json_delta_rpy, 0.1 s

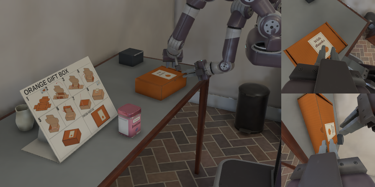R 433 71 884, 92 -15 -37, 35 -14 93, 12. L 512 77 927, 25 -62 -74, -94 -35 -1, 20. Base. Camera 124 1775 1579, 28 -86 -43, -95 -31 0

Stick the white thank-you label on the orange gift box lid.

{"right": {"position": {"x": -1.7, "y": -4.2, "z": 9.7}, "rotation": {"roll": 0.6, "pitch": 1.0, "yaw": -0.1}}, "left": {"position": {"x": 4.4, "y": 15.6, "z": 9.1}, "rotation": {"roll": 0.0, "pitch": 0.0, "yaw": 1.2}}}
